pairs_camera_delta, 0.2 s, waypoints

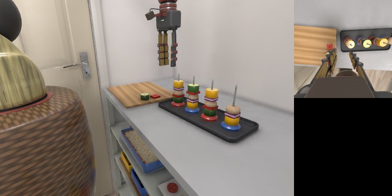R 87 -151 680, 5 94 33, 54 25 -80, 45. Camera 279, -3 -94 -33

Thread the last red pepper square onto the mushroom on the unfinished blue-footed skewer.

position x=-27 y=+22 z=+47 rotation rx=+0.7 ry=+0.2 rz=+0.8
